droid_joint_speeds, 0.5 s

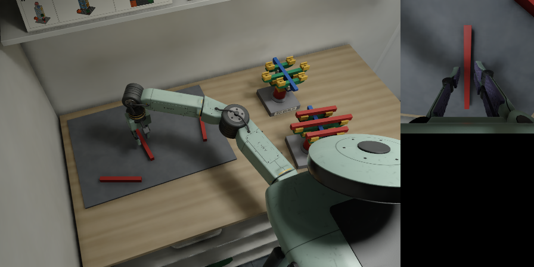R joints -9 96 -87 54 -86 96 -126, 760 398 66, 0 -1 -100, -18 98 0, 30. Torso joints 613. Base. Camera -94 456 1250, 55 -20 -81, -32 -95 1

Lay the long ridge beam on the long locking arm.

[0.01, -0.05, -0.03, 0.02, -0.02, -0.05, 0.00, 0.75, 0.000, 0.000, 0.000, 0.000]
